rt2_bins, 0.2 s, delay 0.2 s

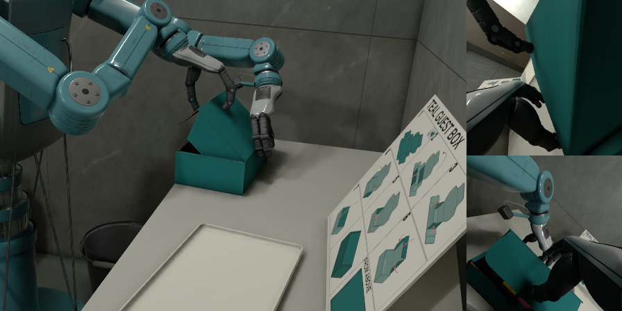R 519 36 153, 18 -1 -98, 98 -3 18, 55, tips 15 12 124, 21 81 125, 4 81 125. L 651 54 65, 27 -7 -96, 7 100 -5, 73, tips 15 -3 125, 21 -91 125, 4 -90 125. Camera 746 -1101 456, -14 93 -34, 98 17 7

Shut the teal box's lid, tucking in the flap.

0 131 128 121 128 128 128 140 128 128 128 128 128 128 128 128 128 128 128 128 128 128 128 62 128 128 128 128 128 128 128 128 128
